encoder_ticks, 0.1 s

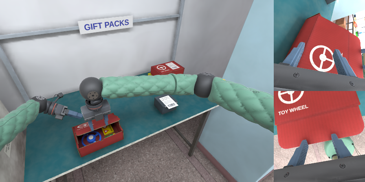R joints 76 -2 -81 91 75 -99 81, 647 311 214, 2 0 -100, 16 -99 0, 56. L joints 73 57 -91 73 149 -80 -50, 814 405 135, -22 -86 -47, -66 -22 72, 68. Torso joints 733. Base. Camera 148 303 773, 75 -26 -61, -32 -95 1
2916,2030,1125,3079,2898,926,2965,56,2884,2699,1016,2878,3741,1135,1483,68,733,0,0,2048

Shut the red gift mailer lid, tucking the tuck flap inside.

2916,2030,1125,3081,2898,927,2966,56,2835,2643,1084,2793,3729,1028,1455,68,733,0,0,2048
